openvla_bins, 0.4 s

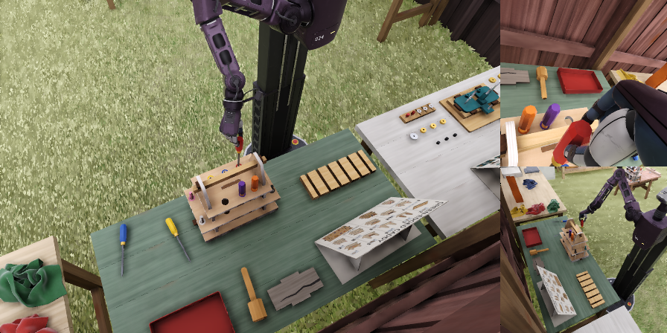R -38 -86 1058, 18 55 82, -32 82 -48, 12, tips 13 22 104, 12 54 106, 6 38 53, -8 36 47, -18 35 43. Base. Camera 1300, 1 -50 -87

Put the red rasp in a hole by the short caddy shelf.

128 132 134 128 128 128 0 128 128 128 128 128 128 128 128 128 128 128 128 128 128 128 128 128 128
